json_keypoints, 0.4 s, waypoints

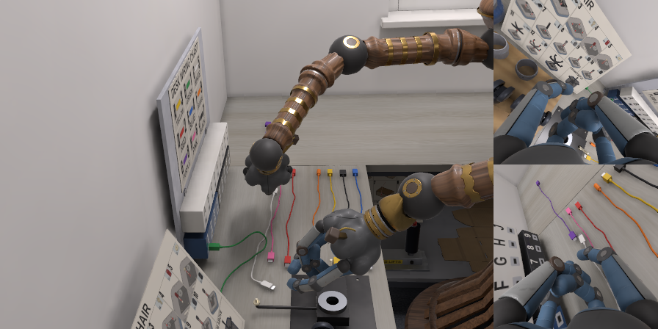R 734 23 103, 10 -72 -68, -10 68 -73, 0, tips 0 22 142, 17 0 178, 0 -24 105, -17 0 178. L 598 602 242, 77 7 -63, 63 5 78, 0, tips 0 -22 142, 20 0 178, 0 24 105, -20 0 178. Base. Camera 508 1443 962, 17 -85 -49, -98 -17 -6
{"right": {"points": [722.1, 109.9, 185.4, 735.3, 16.3, 110.8, 733.3, 29.8, 96.2], "thumb": [0.0, 22.3, 141.7], "index": [17.2, -0.2, 178.5], "middle": [0.0, -23.9, 105.4], "ring": [-17.0, -0.2, 178.5]}, "left": {"points": [504.7, 594.3, 317.1, 603.9, 602.6, 249.4, 591.4, 601.6, 233.9], "thumb": [0.0, -22.1, 142.4], "index": [20.3, 0.0, 178.4], "middle": [0.0, 24.5, 104.7], "ring": [-19.8, -0.2, 178.4]}, "base": [0.0, 0.0, 0.000]}

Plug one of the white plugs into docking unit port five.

{"right": {"points": [735.1, 82.3, 141.6, 732.9, -12.2, 67.0, 733.0, 1.5, 52.3], "thumb": [0.0, 34.6, 120.7], "index": [17.6, -0.1, 178.2], "middle": [0.0, -25.5, 113.4], "ring": [-16.9, -0.2, 178.5]}, "left": {"points": [504.6, 594.5, 317.0, 603.9, 602.9, 249.3, 591.3, 601.9, 233.8], "thumb": [0.0, -33.9, 121.7], "index": [20.2, 0.1, 178.4], "middle": [0.0, 25.6, 113.0], "ring": [-19.4, -0.2, 177.8]}, "base": [0.1, 0.1, 0.000]}
